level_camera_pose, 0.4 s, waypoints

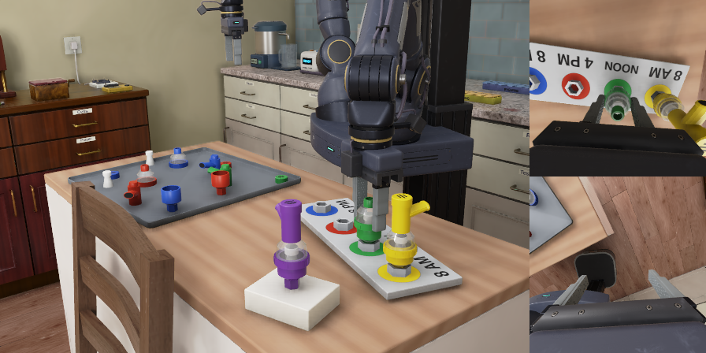R -98 184 1758, 0 100 0, -26 0 97, 110. L 159 351 874, 0 100 0, 36 0 -93, 47. Base. Camera 421, -1 30 95, 100 3 0
R475546689500600500474500597110 L540588469500600500536500407047 B500500500

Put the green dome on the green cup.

L540588469500600500491500400042
